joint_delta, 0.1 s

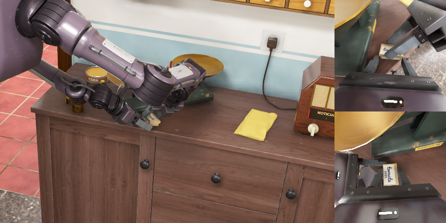R joints 31 59 -46 80 -62 15 39, 485 -271 43, 14 63 -76, 85 -47 -24, 42. L joints 36 -8 -94 66 18 -50 55, 457 -257 19, 68 -38 -63, -49 -87 0, 65. Torso joints 783. Camera -918 -1198 1010, 74 46 -49, 55 -83 6

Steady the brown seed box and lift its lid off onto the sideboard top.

R500500500500500500500498 L500500501499498500500497
